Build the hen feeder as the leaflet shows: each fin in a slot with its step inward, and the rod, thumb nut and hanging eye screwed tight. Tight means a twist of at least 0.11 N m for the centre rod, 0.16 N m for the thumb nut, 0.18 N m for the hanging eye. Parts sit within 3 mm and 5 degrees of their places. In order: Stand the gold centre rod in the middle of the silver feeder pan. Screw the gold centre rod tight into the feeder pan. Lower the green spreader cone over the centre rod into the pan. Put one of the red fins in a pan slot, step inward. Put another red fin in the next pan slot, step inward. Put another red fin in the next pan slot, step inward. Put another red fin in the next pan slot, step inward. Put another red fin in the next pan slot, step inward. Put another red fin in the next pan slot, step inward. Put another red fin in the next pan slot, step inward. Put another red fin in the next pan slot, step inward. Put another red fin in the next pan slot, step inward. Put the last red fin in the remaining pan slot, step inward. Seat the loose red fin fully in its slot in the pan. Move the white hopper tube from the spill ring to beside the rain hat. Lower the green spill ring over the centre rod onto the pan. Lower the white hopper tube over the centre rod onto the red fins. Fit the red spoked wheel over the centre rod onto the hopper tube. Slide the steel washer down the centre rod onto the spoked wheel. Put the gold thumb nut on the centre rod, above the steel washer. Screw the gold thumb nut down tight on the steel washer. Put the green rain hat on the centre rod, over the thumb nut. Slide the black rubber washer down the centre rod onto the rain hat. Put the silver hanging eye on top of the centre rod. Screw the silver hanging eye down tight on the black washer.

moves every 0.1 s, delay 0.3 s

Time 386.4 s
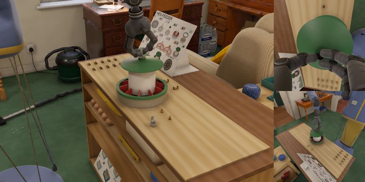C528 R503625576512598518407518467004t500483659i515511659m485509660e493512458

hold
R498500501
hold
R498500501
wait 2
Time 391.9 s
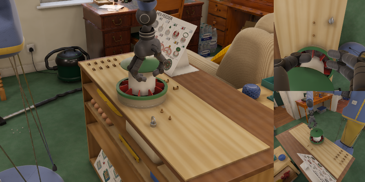C528 R510640538504600508411507455038t500469659i515529660m485529660e479520434

R506533465496497500500e493512492
R504526475497498500500
R502518486
R499509494
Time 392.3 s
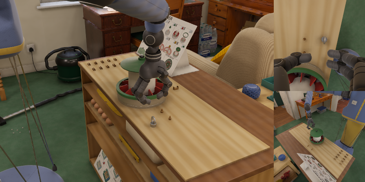C528 R513656519500600502413501451038t500469659i515529660m485529660e474525428

hold
hold
R499498501
R499500501e503497503
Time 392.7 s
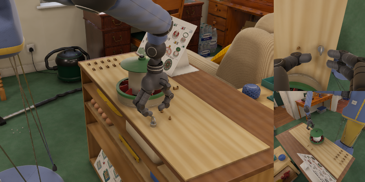C528 R514663513500600500414500450038t500469659i515529660m485529660e472528427

R499509500t500502499i500498499m500498499e505497506
R498518499t500502500i500498500m500498500e505504505
R497527498t500502500i500499500m500499500
R497527499500500500500t500503499i500498500m500498500
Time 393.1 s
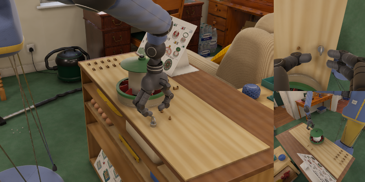C528 R514664513500600500414500450038t500469659i515529660m485529660e473528427

R498524499t500500499i500499500m500499500e501519502
R498518500t500499500i500500501
R498509499t500499501
R499502501i500501500
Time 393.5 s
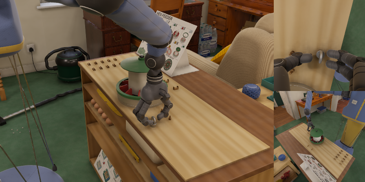C528 R514675513500600500414500450033t500472658i515527660m485527660e475530430

hold
hold
R499499501t500505500i500496500m500496500
hold
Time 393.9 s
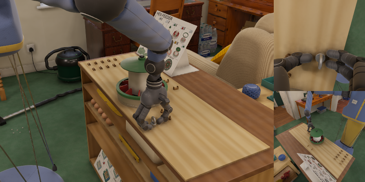C528 R513679512500600500414500450034t500471658i515527660m485527660e476534430

Rm500496500
R498498500t500503500i500496500m500496500
Ri500496501m500496501
Rt500503500i500496501m500496501
Rt500503500i500496500m500495500
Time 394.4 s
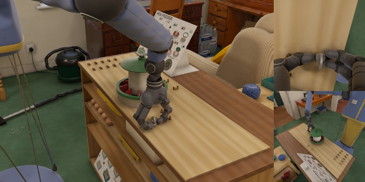C528 R514679512500600500414500450026t500475658i515524659m485524659e475534430

Rt500503500i500495500m500495500
Rt500504500i500495500m500495500
Rt500499500i500500499m500495500
Rt500499500i500499500m500499500
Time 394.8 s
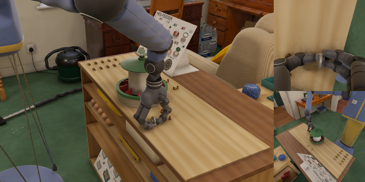C528 R513679512500600500414500450019t500478659i515520660m485519660e475534430

Rt500502498i500497498m500499498
Rt500506497i500495498m500497498
Rt500507497i500494498
hold
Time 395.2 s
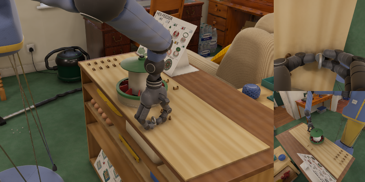C528 R513679512500600500414500450016t500478659i515519660m485515660e475534430

R499497501i500493498m500496499
R499490501i500493497m500496498
R499479502500498500500t500506498
R497464507500492500500m500496498
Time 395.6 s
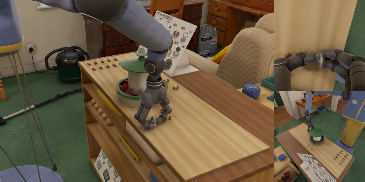C528 R513679512500600500414500450014t500481658i515519660m485515659e475534430

R495453515500484500500t500506497i500492496
R494447523499475500500
R493444529499468500500e508479509
R493447531499465500500e511477513
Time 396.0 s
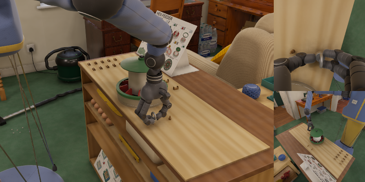C528 R513671514500600500416500445013t500481658i515518661m485513659e474532428

R493452530499465500500e511478513
R492459530500466500500m500498500
R492464531500466500500
R492470532499464501500
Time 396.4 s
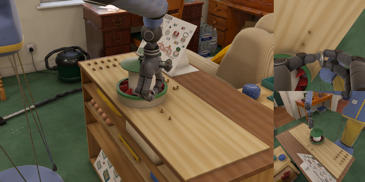C528 R511649524501600500446501416012t500481658i515518661m485513659e476524431

R492473534499462501500e517483525
R491477535500461500500
R491479536500460500500
R491482537500459500500
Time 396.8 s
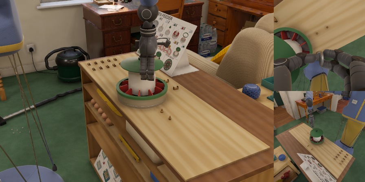C528 R509634537501600501494501400012t500481658i515518661m485513659e482517438

R491485537500458501500e516486529
R491487537500459501500
R491488536500460500500
R492491532501465500500e510480529
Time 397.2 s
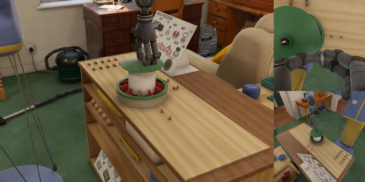C528 R506626552500600501551501414012t500481658i515518661m485513659e489510450

R493495526501471500500e507477525
R495501517500480500500
R496507509500489500500
R498506503
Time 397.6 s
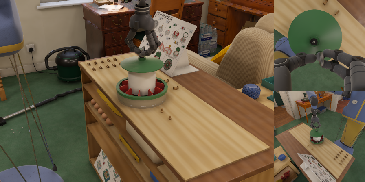C528 R503622565499600501587501450012t500481658i515518661m485513659e495503465

hold
hold
hold
R499499501500500500500
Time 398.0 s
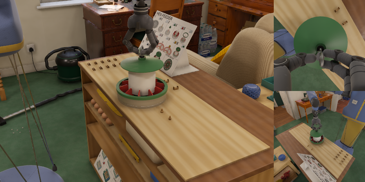C528 R502624572499600501597501474012t500481658i515518660m485513659e497500471

R499497502500500499500
R499496503501500497500
R499496505501500495500
R499496505501500493500
